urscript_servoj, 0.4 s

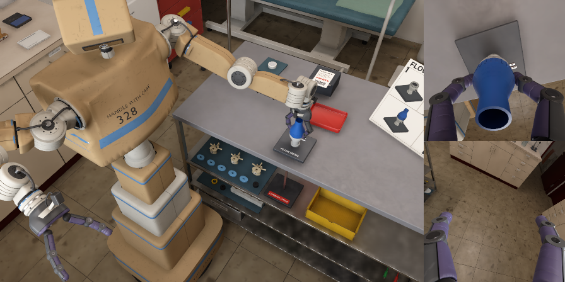R joints 57 126 -39 144 -38 -7 -163, 356 -463 1250, 87 -2 -50, 17 -92 34, 126, tips 0 -74 146, 0 74 147. L joints 64 6 17 23 72 -78 82, 493 423 901, 0 -1 -100, 98 -22 0, 52, tips 0 34 146, 0 -35 146. Torso joints 584. Base. Camera 837 -569 2042, -41 51 -76, 82 57 -6
servoj([1.0014, 2.2010, -0.6743, 2.5134, -0.6560, -0.1157, -2.8511]) # right
rq_move(0) # right
set_thumb([0.000, -0.074, 0.146]) # right
set_index([0.000, 0.074, 0.147]) # right
servoj([1.1150, 0.1107, 0.2889, 0.4053, 1.2606, -1.3597, 1.4363]) # left
rq_move(149) # left
set_thumb([0.000, 0.034, 0.146]) # left
set_index([0.000, -0.035, 0.146]) # left
set_torso([0.584])
set_base([0.000, 0.000, 0.0000])

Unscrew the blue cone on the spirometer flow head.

servoj([1.0031, 2.2023, -0.6755, 2.5139, -0.6555, -0.1150, -2.8515]) # right
servoj([1.1590, 0.1060, 0.3872, 0.3508, 1.2873, -1.2555, 1.9713]) # left
rq_move(180) # left
set_thumb([0.000, 0.009, 0.139]) # left
set_index([0.000, 0.000, 0.134]) # left
set_base([0.000, 0.000, 0.0001])
